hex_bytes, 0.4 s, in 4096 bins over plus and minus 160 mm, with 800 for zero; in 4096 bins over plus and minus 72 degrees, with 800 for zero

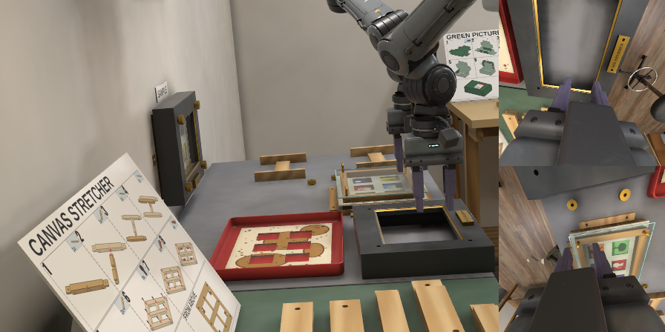R 312 370 1523, 0 100 0, -100 0 8, 40. L 287 370 1225, 0 100 1, 99 0 -11, 40. Base. Camera 1349, -2 22 98, 100 10 0

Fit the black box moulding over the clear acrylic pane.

9EF8908027FF7FF4AE5C46FF78880E7FD802B535C47FD80E801
